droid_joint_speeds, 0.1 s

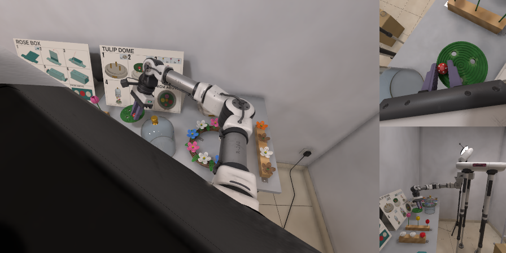R joints -13 81 -84 78 -67 82 -73, 494 513 109, -55 18 -81, 32 95 0, 21. Torso joints 651. Base. Head 34 52. Camera 232 43 636, 51 35 -78, 56 -83 0

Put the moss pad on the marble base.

[0.61, 0.04, 0.03, 0.47, -0.03, -0.11, 0.37, 0.81, 0.000, 0.000, 0.000, 0.00, 0.00, 0.00]
